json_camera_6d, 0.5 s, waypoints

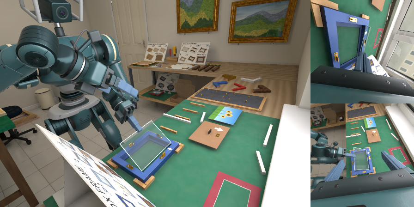R -105 -37 467, 55 33 77, 78 13 -61, 110. L -69 107 684, 63 73 -25, 35 -56 -75, 1. Base. Camera 496, -9 -90 -42
{"right": {"position": [-0.105, -0.037, 0.467], "rotation": [0.301, -0.935, 0.186, 0.779, 0.128, -0.613], "gripper": 0.110}, "left": {"position": [-0.069, 0.107, 0.684], "rotation": [0.691, -0.389, 0.609, 0.347, -0.561, -0.752], "gripper": 0.001}, "base": [0.000, 0.000, 0.000]}

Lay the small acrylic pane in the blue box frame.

{"right": {"position": [-0.105, -0.037, 0.468], "rotation": [0.300, -0.935, 0.186, 0.779, 0.128, -0.614], "gripper": 0.110}, "left": {"position": [-0.071, 0.115, 0.684], "rotation": [0.667, -0.346, 0.660, 0.393, -0.589, -0.706], "gripper": 0.000}, "base": [0.000, 0.000, 0.000]}
